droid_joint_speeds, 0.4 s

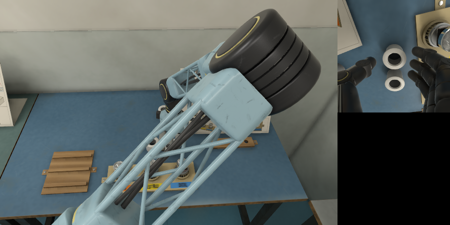R joints 65 51 49 114 -59 44 -143, 586 -274 77, 0 0 -100, -96 27 0, 73, tips 0 -51 176, 30 46 178, 0 46 178, -30 46 178. Torso joints 542. Base. Camera -16 -194 873, 69 -7 -72, -8 -100 2

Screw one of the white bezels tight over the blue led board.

[-0.03, 0.02, -0.03, 0.00, -0.03, -0.02, 0.03, 0.52, 0.000, 0.003, 0.000, 0.000, 0.000, 0.000, 0.000, 0.000, 0.000, 0.000, 0.000, 0.000, 0.000, 0.000, 0.000, 0.000]
